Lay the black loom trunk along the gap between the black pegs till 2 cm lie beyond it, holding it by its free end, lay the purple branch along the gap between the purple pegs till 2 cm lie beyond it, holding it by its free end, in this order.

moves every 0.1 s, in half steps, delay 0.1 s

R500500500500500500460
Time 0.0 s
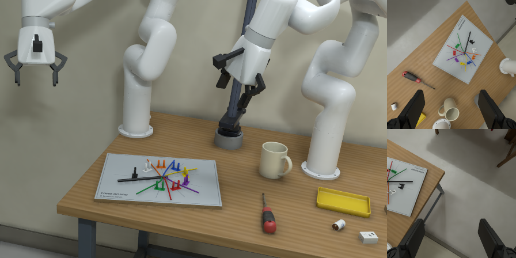C523 R400622597512589456405497468089e478547684 L534609571469595505445478581089e634547638

R512506498500494504460
R528514494500486512460
R556528485503472521460
R575536479502462529460
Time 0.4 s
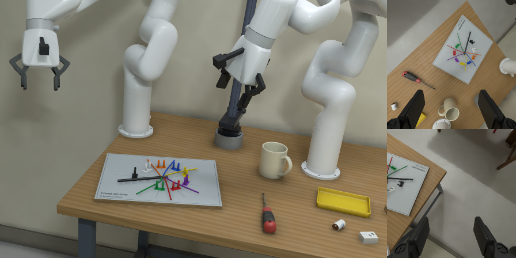C523 R404624596510590457408492462073e480547685 L534609571469595505445478581089e634547638

R591544475505454534462
R592548477504450537500
R595550477506450536500e527514528
R593552478507452533500e519512522
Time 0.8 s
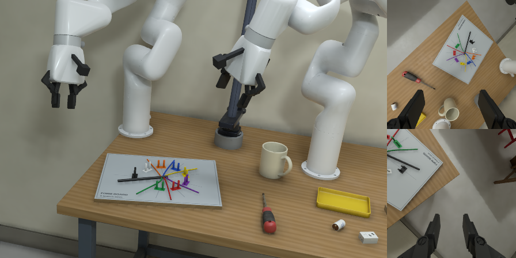C523 R422634592501593462430474433036e486550692 L534609571469595505445478581089e634547638

R594552476508450532500e508506514
R589556476510450531500
R589558476511448533500
R588560477513448532500
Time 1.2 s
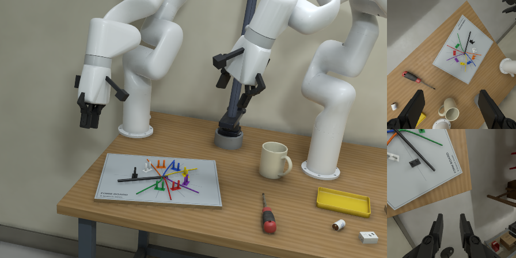C523 R441645586492594468466467412030e488552695 L534609571470595505445478581089e634547638

R583564477514450529500
R578568475514450529500
R566572479514452526500e489490431
R554572482514456525500
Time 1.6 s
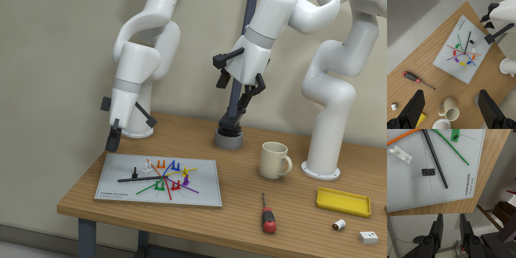C523 R458659582482595473508474404030e485549687 L534609571469595505445478581089e634547638

R534562488512466518500
R518546492509476511500
R503524494503488505500
R501510497501494502500
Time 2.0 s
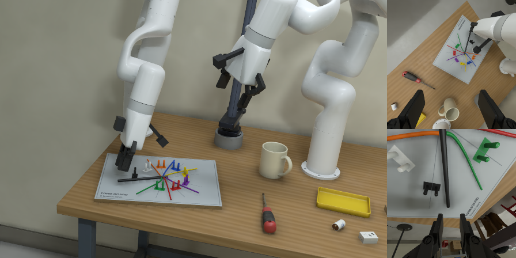C523 R464670580476594477531484406030e483548673 L534609571469595505445478581089e634547638

hold
R497500499
hold
R498500501500500500489
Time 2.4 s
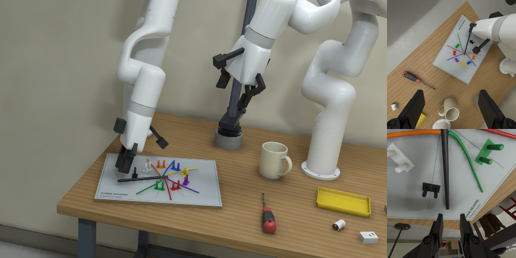C523 R464671579476594476533485407030e482548671 L534609571469595505445478581089e634547638

R501506502
R502516504
R502524504500502500500
R499526503
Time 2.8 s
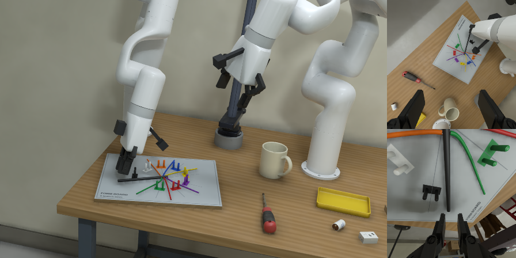C523 R464673580476594476533485407019e482548670 L534609571469595505445478581089e634547638

R499524503
R498522501
R499514498
R496506497499500498481
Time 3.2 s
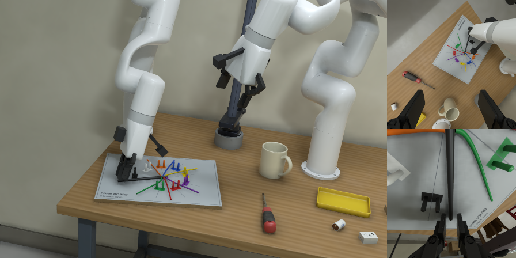C523 R464678580476594477532485406019e483549665 L534609571469595505445478581089e634547638

R496502497
hold
R497502499
hold
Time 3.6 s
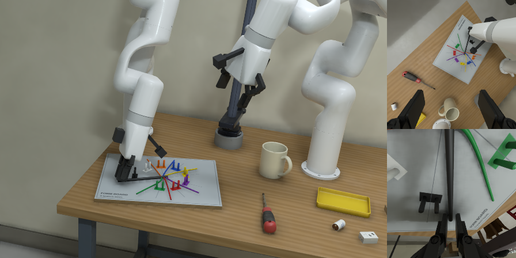C523 R463679580477594476532484407011e483550663 L534609571469595505445478581089e634547638

R500500500
hold
hold
hold
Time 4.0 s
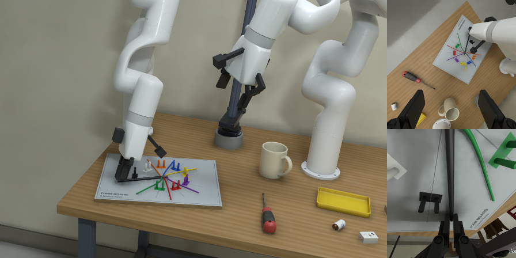C523 R463679580477594476532484407007e483550663 L534609571469595505445478581089e634547638

R501492502498500508500
R501482502496500514500
R505472504494502519500
R502466508494508522500
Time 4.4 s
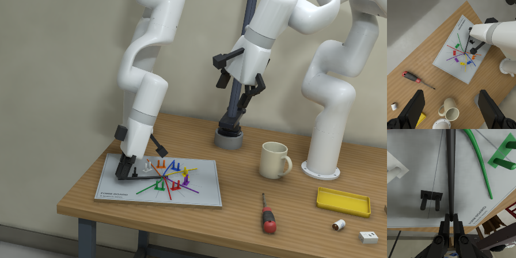C523 R463676580471592474533485407006e487550666 L534609571470595505445478581089e634547638

R506462515493514524500
R503464521493520524500
R503472526496524518500
R500484530500528512500
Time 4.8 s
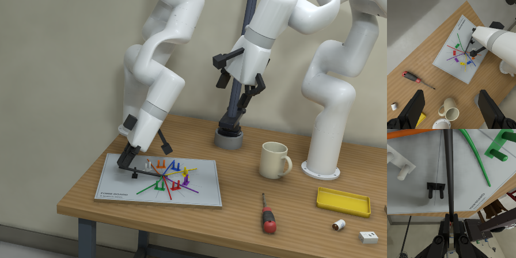C523 R464669584454585474525484405006e499555679 L534609571470595505445478581089e634547638

R499494530501530506500
R498500529501530502500
R496504523501522497500
R499506514502514495500
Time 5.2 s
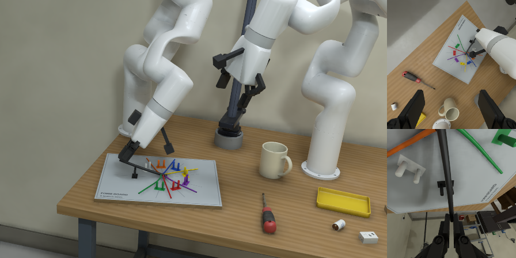C523 R464668589447583484505485401006e504558685 L534609571469595505445478581089e634547638

R499506507501508497500
hold
hold
hold
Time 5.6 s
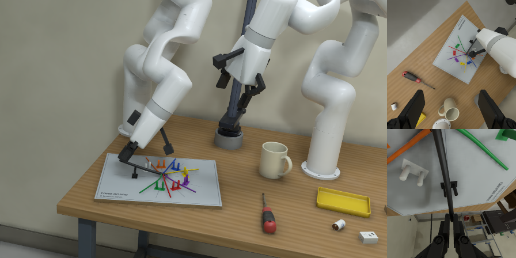C523 R464669591447584487500485401006e504557684 L534609571469595505445478581089e634547638

R499506498500500496500
R495514496499500489500
R492524498500500484500
R493528499500500479500
R494532501499500478500
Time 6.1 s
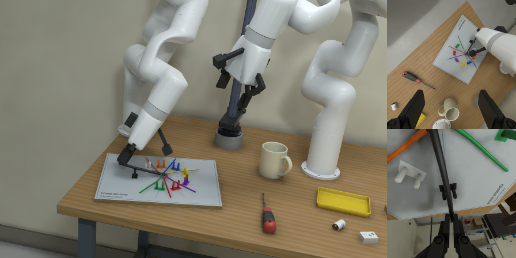C523 R463671590453587487499485401006e500555680 L534609571469595505445478581089e634547638

R496532500497500479500
R496526502499498482500
R497518499499498487500
R499510498499500494500
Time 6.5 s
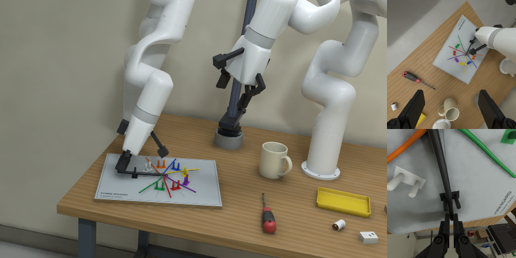C523 R462678590466593486497485401006e492551673 L534609571469595505445478581089e634547638

R500504500
hold
hold
hold
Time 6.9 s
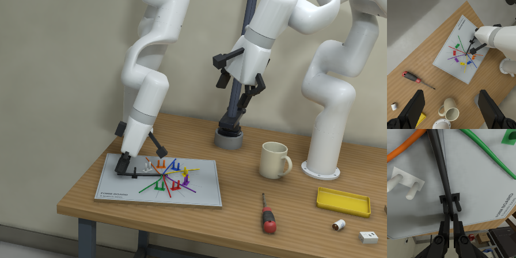C523 R462679590469594486497484401006e490550671 L534609571469595505445478581089e634547638

R500500500500500500527
hold
hold
hold
hold
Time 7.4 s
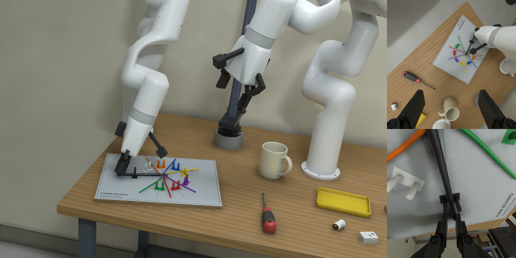C523 R462679590469594486497484401019e490550671 L534609571469595505445478581089e634547638

hold
hold
hold
R500494500500500500540
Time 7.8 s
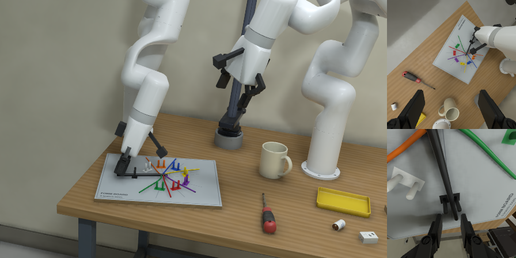C523 R462679590469594486497484401034e490550671 L534609571469595505445478581089e634547638

R500482500499500498540
R496462497496500497540e500498541
R493442495495498496540e502500563
R490428490494498494540
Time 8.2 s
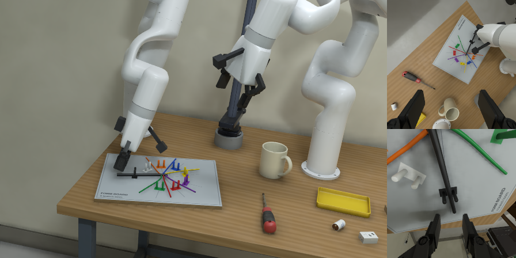C523 R461673590470594484497483402043e489550676 L534609571469595505445478581089e634547638

R481420483493498495540
R472422474493498495533
R464430467493500495500
R458444466494500494500
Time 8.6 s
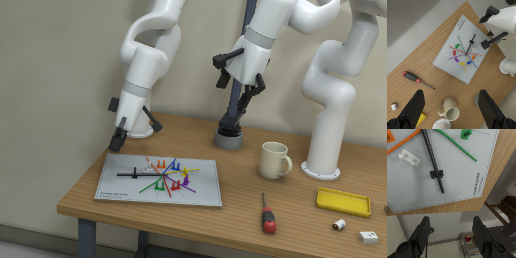C523 R457657586474594478498477403078e489551688 L534609571470595505445478581089e634547638

R465460469495500496500
R474476478496500497500
hold
hold
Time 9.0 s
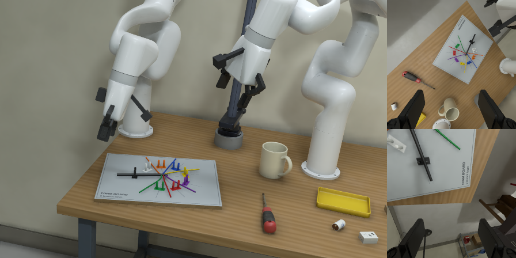C523 R451650580477594475497474403089e487550688 L534609571469595505445478581089e634547638

hold
hold
L494520501498512501460
L486544503494526501460
L476578506492540502460
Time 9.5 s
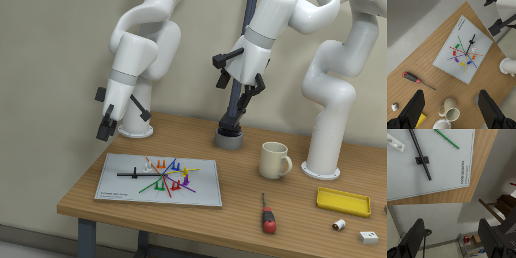C523 R451650580477594475497474404089e487550688 L534610571469595505448479583089e633547637

L467592507489552504460
L465608508487560505460
L465606508486560508462
L467606507486560508500
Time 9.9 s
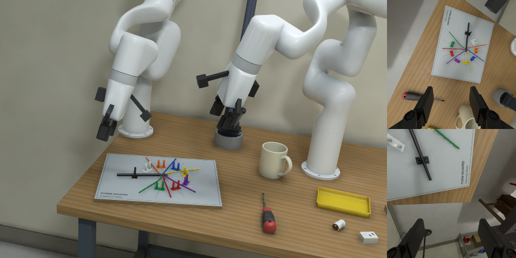C523 R451650580477594475497474404089e487550688 L527628572470595509481485597059e627546631

L468608508486560508500
L470610507487560509500
L473610508487560509500
L476600506487554509500
